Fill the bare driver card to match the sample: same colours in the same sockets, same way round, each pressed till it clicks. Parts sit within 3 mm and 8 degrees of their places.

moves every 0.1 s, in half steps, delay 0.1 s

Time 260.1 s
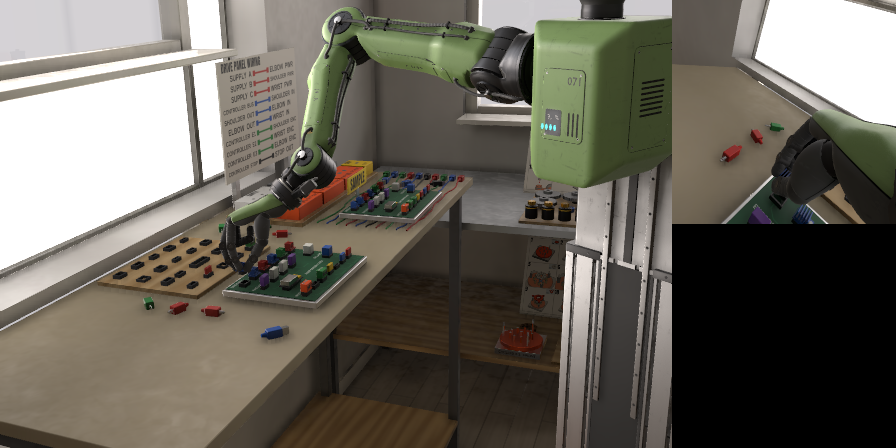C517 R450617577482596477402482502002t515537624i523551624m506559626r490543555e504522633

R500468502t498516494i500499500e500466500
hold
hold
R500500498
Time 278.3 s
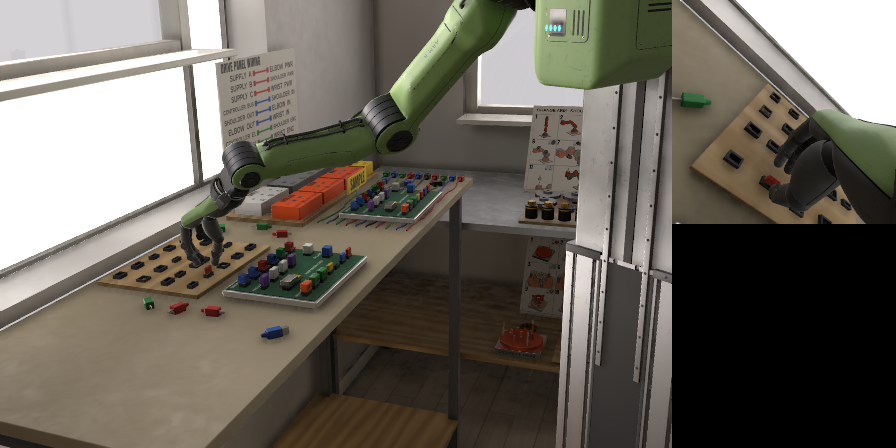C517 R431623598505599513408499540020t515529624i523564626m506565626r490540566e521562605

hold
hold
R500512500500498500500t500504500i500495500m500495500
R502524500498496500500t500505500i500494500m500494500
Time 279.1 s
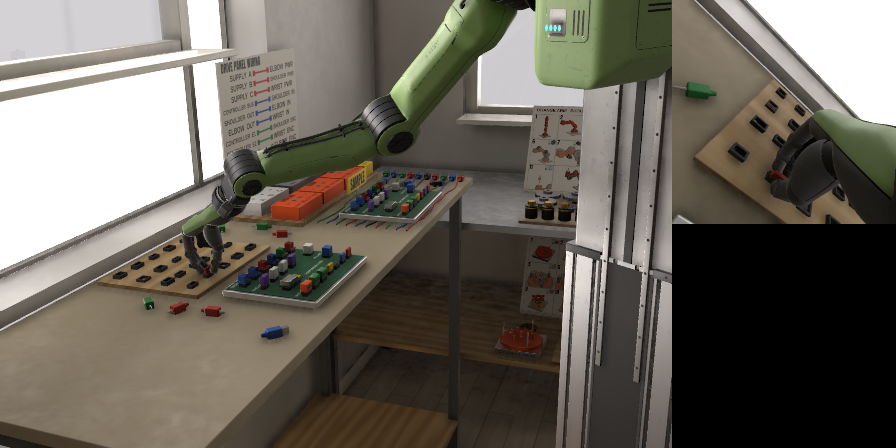C517 R431627598505599513407499538007t515535624i524557626m506557626r490540566e521563605

R500494500t500501500m500497499
R500490500t500507497i499496498m499497498
R502484498502500502500t501514495i498494498m499494497r500500497
R502478498t502519493i498493497m499492496
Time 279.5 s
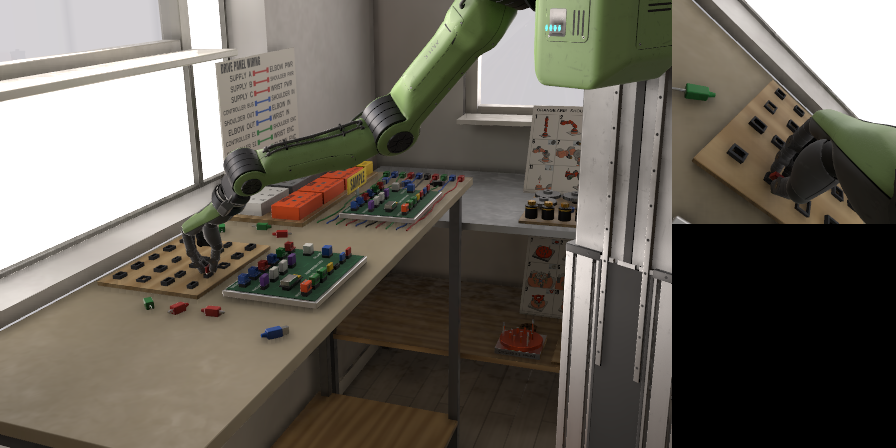C517 R431626598504599513407499538002t515536625i524553625m506554626r490540566e521563605

R502472500503502503500t502517494r500500497
R504466501501502504500i498491497r500500497
R516462500503502505500
R533458499503502505500r500500497
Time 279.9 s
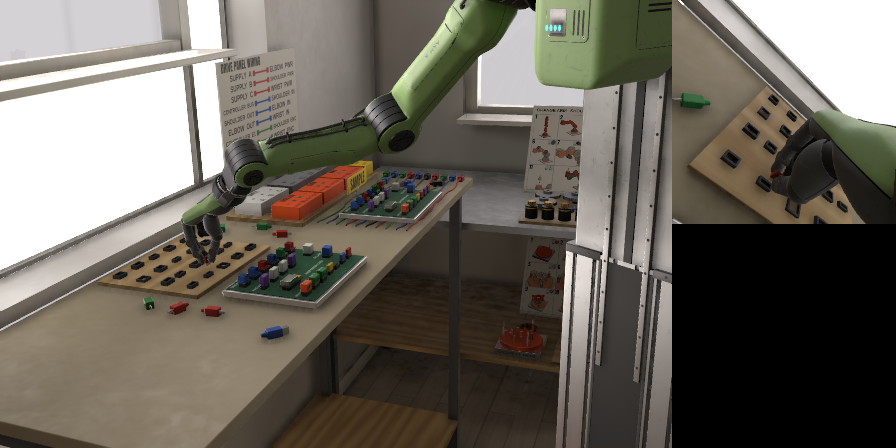C517 R431620598502599514408497538001t515538624i524554625m506553625r490540562e522562608

R561462498505502503500
R584468498504502501500r500501497
R598474498504502501500
R604474497502500502500
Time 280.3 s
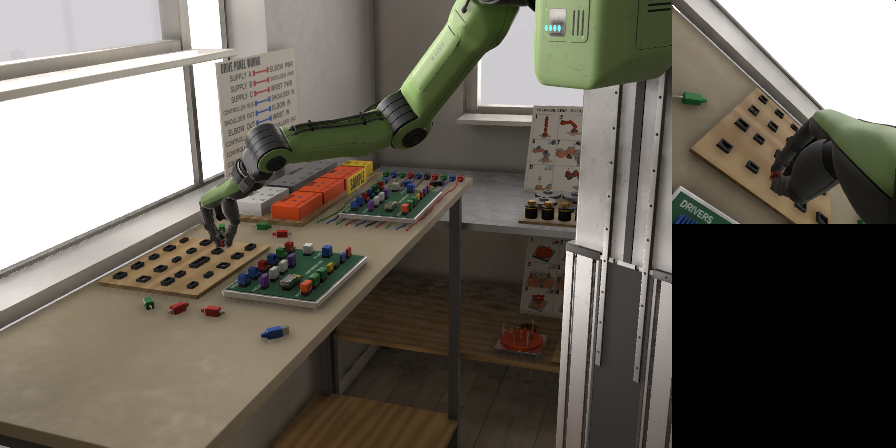C517 R442612598499599517408493539000t515538624i523553626m506553625r490540558e530562618

R606474497500500502500r500501499
R608474496500500502500
R608474498
R606474499498500498500r500501499
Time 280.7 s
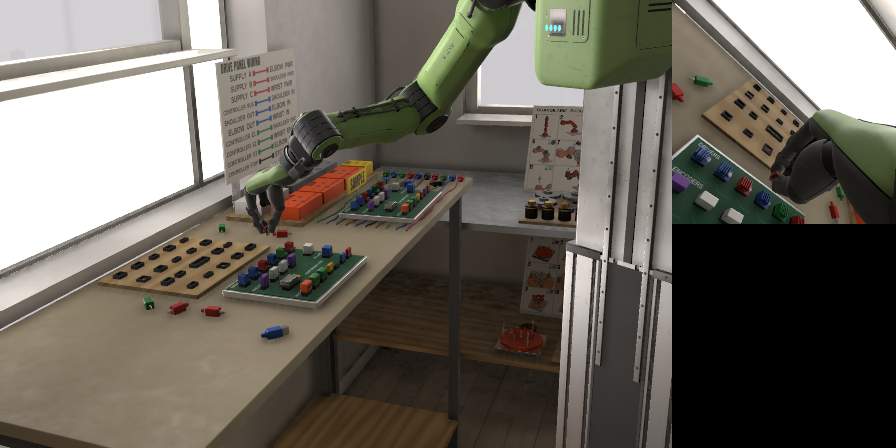C517 R464606598497598518409490539000t515538624i523553626m506553625r490542557e541558632

R598476498
R588480499497500497500
R571484498497500497500
R557488497497500497500
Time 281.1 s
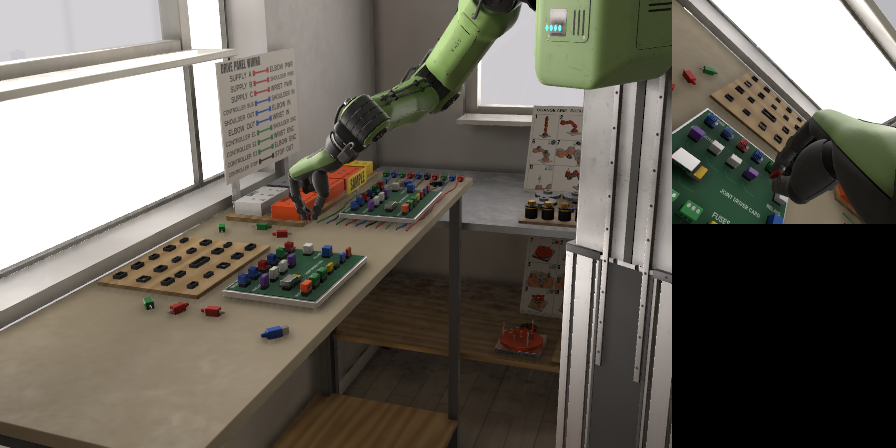C517 R484601598497598517409490539000t515538624i523553626m506553625r490543556e547549644

R538492497
R524496499
R512498499
hold
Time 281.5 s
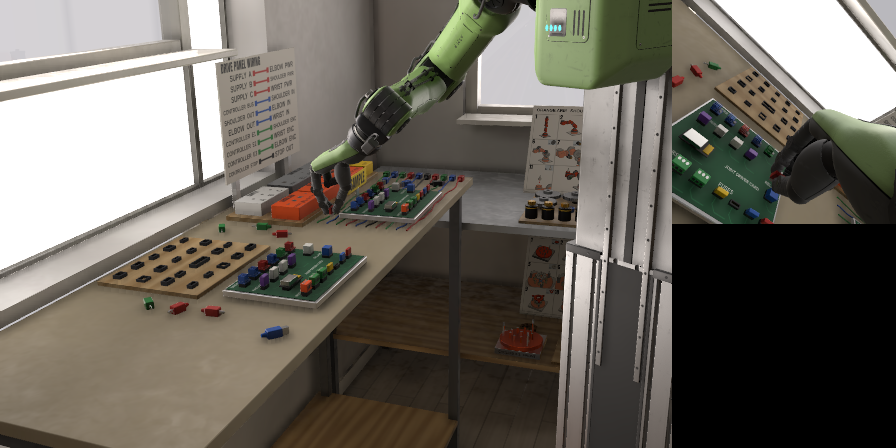C517 R492599598498599516408492539000t515538624i523553626m506553625r490543556e549545647

hold
R500502498
R500510498e502510500
R500524500e500522500
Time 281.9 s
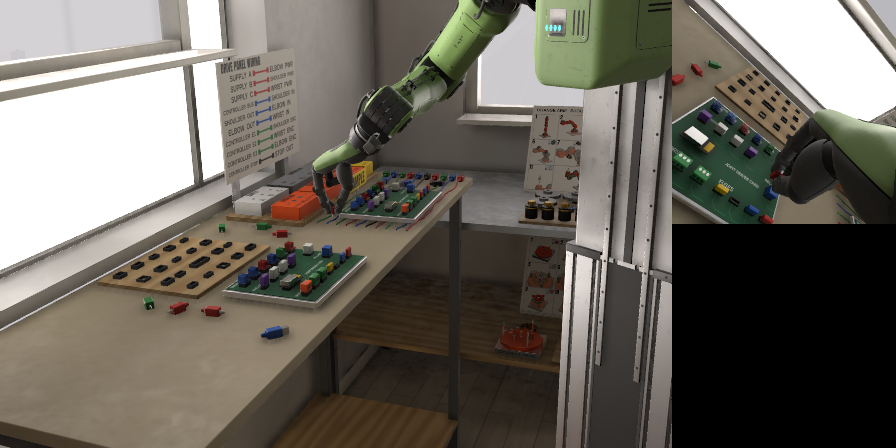C517 R493599598498599516408492539000t515538624i523553626m506553625r490543556e550545647

R502540500e500538500
R502552498e504548499
R500560498e505554497
R500556498e504550499
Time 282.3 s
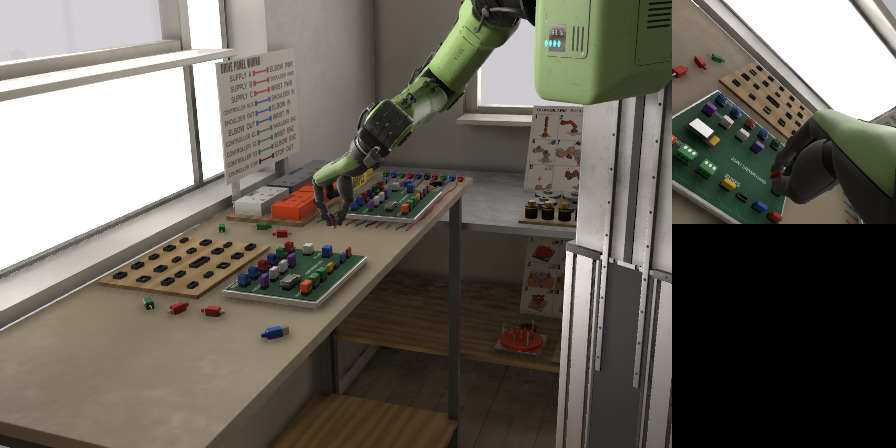C517 R493606598499599515408493539000t515538624i523553626m506553625r490543556e550552647

R502550498e502548500
R502548498e500546500
R502546498e500544500
R500536500e494542501
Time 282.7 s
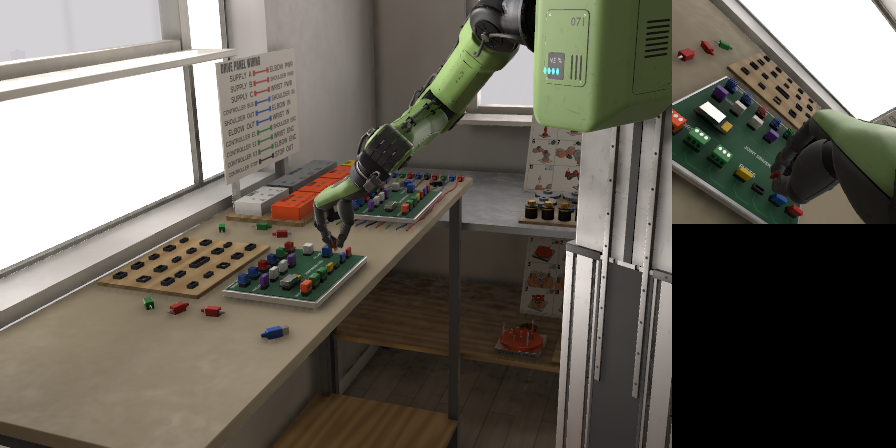C517 R493617598499599515408493539000t515538624i523553626m506553625r490543556e550562647

R500518498
hold
hold
hold
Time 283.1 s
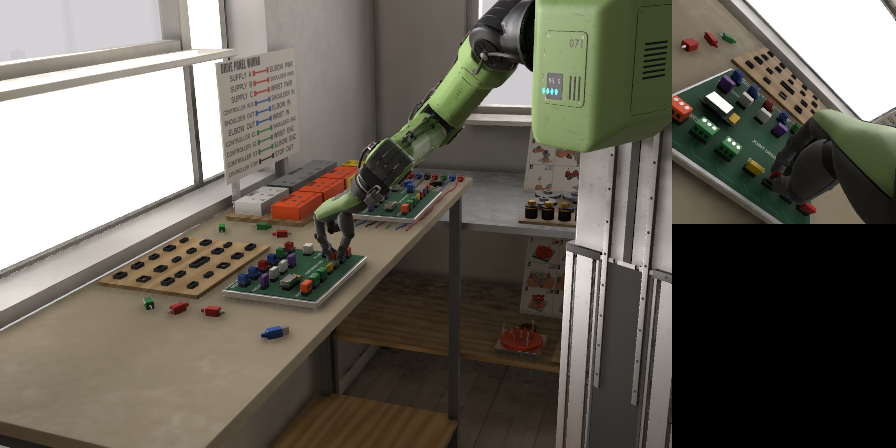C517 R493622598498599516408492539000t515538624i523553626m506553625r490543556e550568647

hold
R502506502498504500500
R503510503496510501500
R502512502
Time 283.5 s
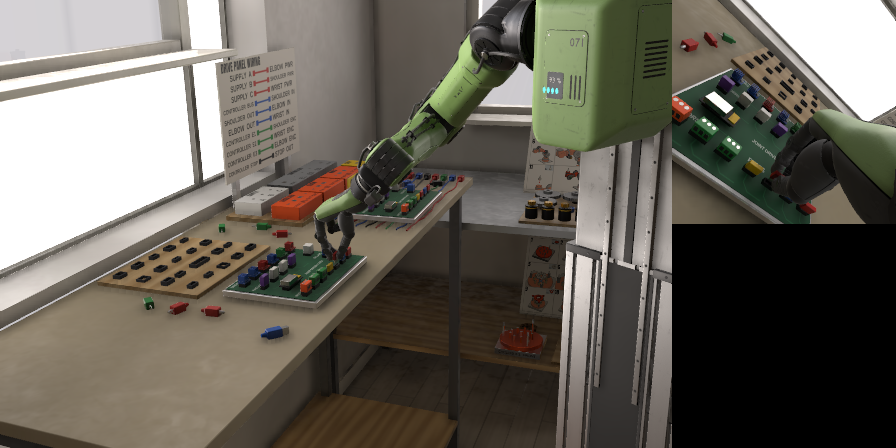C517 R493622598499599515409493540000t515538624i523553626m506553625r490543556e550568647

R500510500498504498500
hold
R500504502500500500500
hold
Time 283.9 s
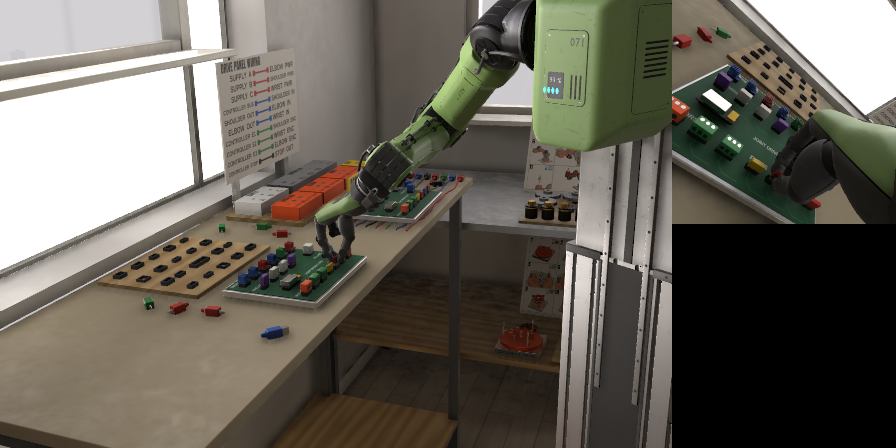C517 R493624598499599513410494544000t515538624i523553626m506553625r490543556e551570646

R500504502
Rt501519492i498490495m500492496
R498508502t502521492i498488495m500491496
R498514502500500498500t502521491
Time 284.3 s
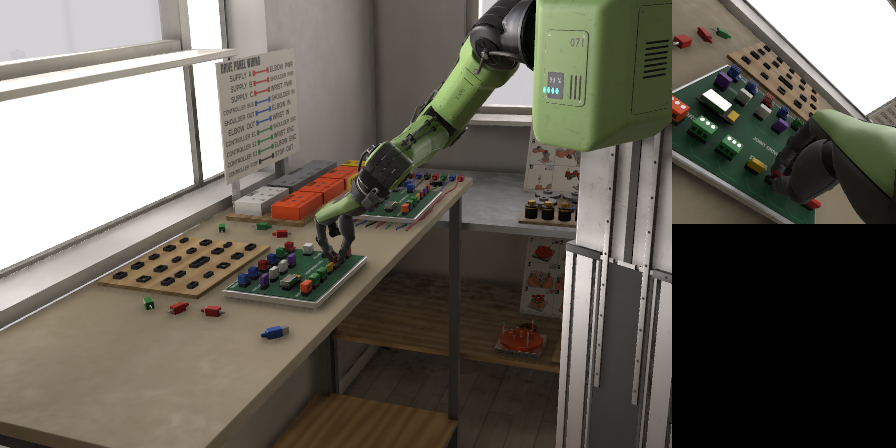C517 R493624598499599513410493544000t515538624i523553626m506553625r490543556e551570646

R498516502i497489495m499490495
R499518504
R499514504500500498500
hold
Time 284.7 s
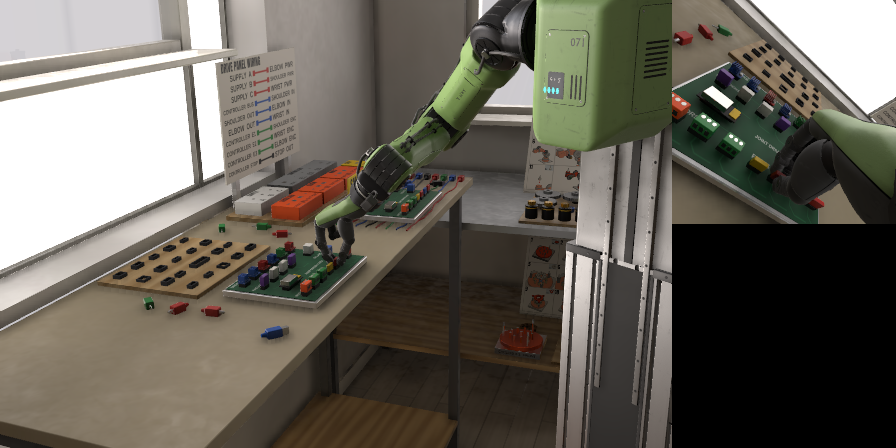C517 R493625598500599513410494544000t514538624i524552625m507554625r490543556e552570646

hold
R498506502t503516494i498492496m498492496
R500502502500500500500t501505498i499497499m499497499
R500498502t500499500i500501500m500501500
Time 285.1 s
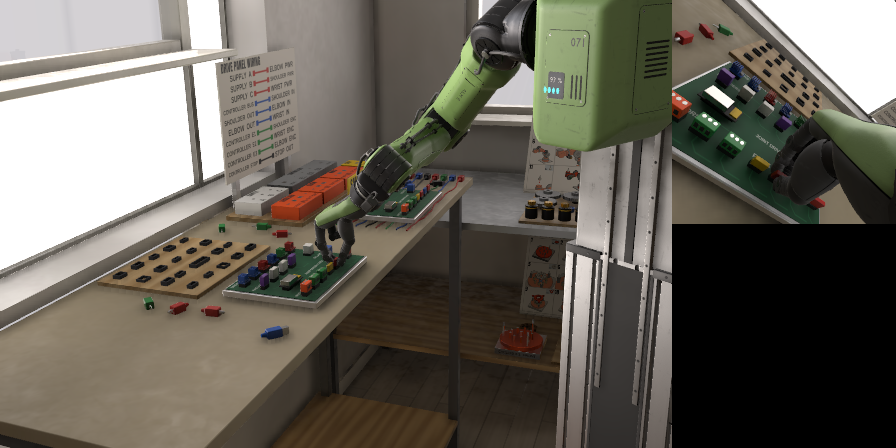C517 R493625598500599513410494544000t514539623i524553625m507554625r490543556e552571646

R500492502500500502500t500498500i500502500m501502500
R500482500502500502500t500497500i500503500m501503500
R502472498505500503500t500497500i500504500m501504500
R499460496505500505500
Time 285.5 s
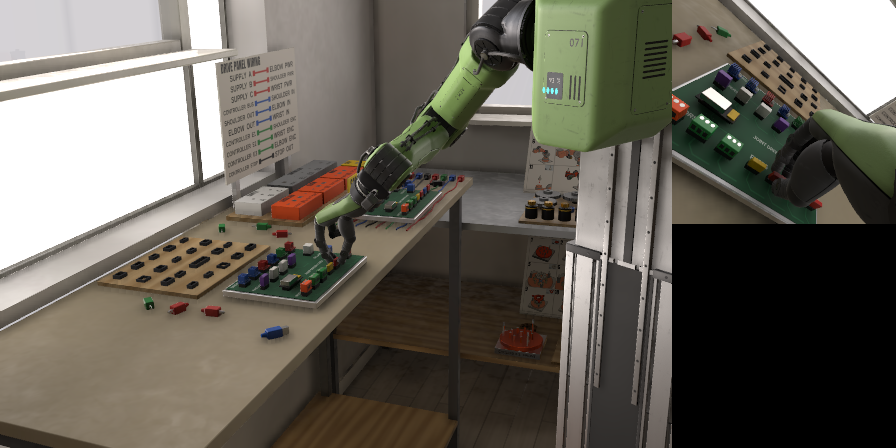C517 R493624598499599513410493544005t514535624i524555625m507557625r490543556e551570647

R494450493504502507500t500499500i500504500m499504500r500499504
R477444481501502512500r500498506
R460440466495502515500m499501500r500498507
R450440460491502516500t501499501r500499506
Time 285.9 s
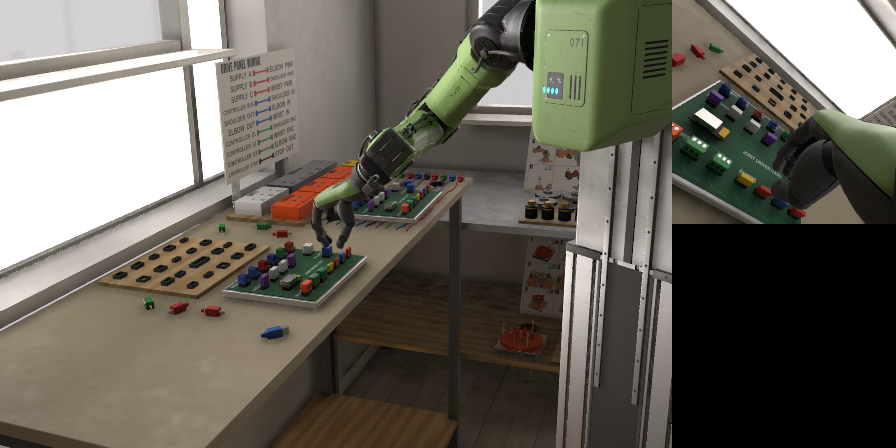C517 R491614596494599516411488544012t514534624i524560625m507561625r490541559e546568646

R450442460489504517500
R456450467491504514500r500500502
R466460475492502510500i500501500r500500501
R478472483495500507500
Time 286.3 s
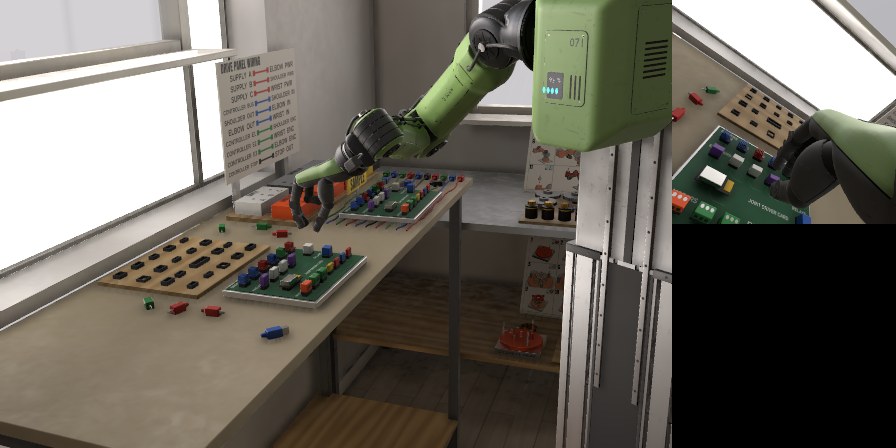C517 R481602588484598509414481547013t515533625i524560625m507561626r490540565e540573639

R486484491497500505500
R493492495
hold
hold
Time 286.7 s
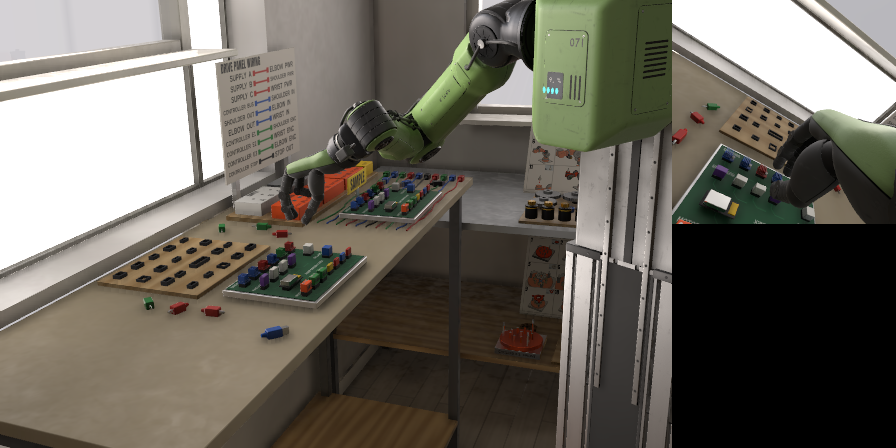C517 R477598585480598507415479548013t515533625i524561625m507561626r490540566e537575637

hold
hold
hold
hold
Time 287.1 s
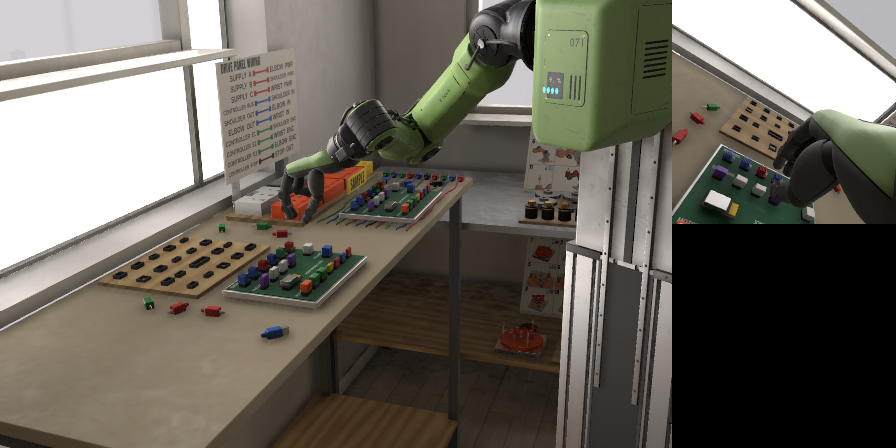C517 R477598585480598507415479548013t515533625i524561625m507561626r490540566e537575637

hold
hold
hold
hold
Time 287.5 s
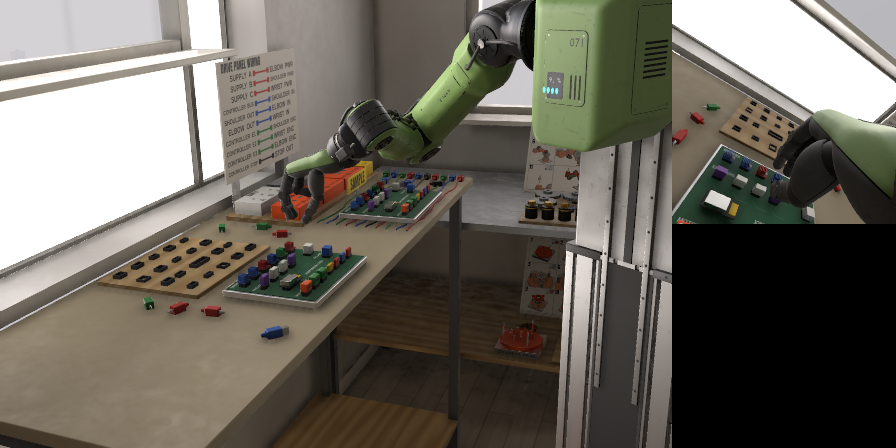C517 R477598585480598507415479548013t515533625i524561625m507561626r490540566e537575637

done
